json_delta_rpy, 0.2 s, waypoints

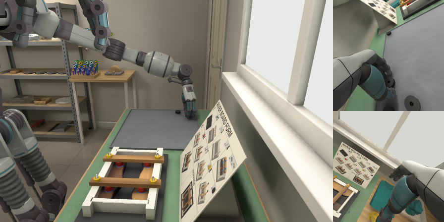R 497 -461 533, 0 0 -100, 100 0 0, 119, tips 21 -14 152, 30 130 154, 6 130 155. L 759 453 32, 1 1 -100, -35 94 1, 40, tips 22 -28 153, 33 -88 155, 9 -88 154. Base. Camera 699 -873 561, -5 93 -36, 100 5 -1

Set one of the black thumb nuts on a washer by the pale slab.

{"right": {"position": {"x": 0.6, "y": -0.5, "z": -0.4}, "thumb": {"thumb_x": 0.0, "thumb_y": 0.1, "thumb_z": 0.0}}, "left": {"position": {"x": -0.3, "y": 0.1, "z": -4.7}, "rotation": {"roll": 0.1, "pitch": 0.0, "yaw": 0.0}, "thumb": {"thumb_x": 0.0, "thumb_y": -0.2, "thumb_z": 0.0}, "index": {"index_x": -0.1, "index_y": -0.1, "index_z": 0.0}, "middle": {"middle_x": 0.0, "middle_y": 0.4, "middle_z": 0.0}}}
